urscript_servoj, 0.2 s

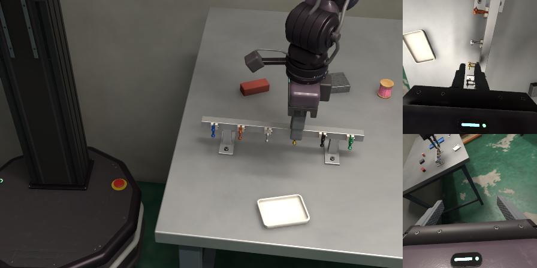R joints 14 44 -31 95 -60 10 -142, 433 -80 179, 9 85 -52, 92 -27 -28, 110. L joints 3 50 22 51 -78 -45 124, 338 628 81, 0 0 -100, -100 8 0, 18. Torso joints 887. Camera 1098 487 754, -74 -3 -67, -4 100 0
servoj([0.2373, 0.7637, -0.5417, 1.6601, -1.0457, 0.1699, -2.4844]) # right
rq_move(0) # right
servoj([0.0451, 0.8714, 0.3900, 0.8857, -1.3542, -0.7812, 2.1562]) # left
rq_move(213) # left
set_torso([0.887])

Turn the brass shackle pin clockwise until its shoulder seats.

servoj([0.0407, 0.8710, 0.3925, 0.8903, -1.3532, -0.7793, 2.1563]) # left
rq_move(232) # left
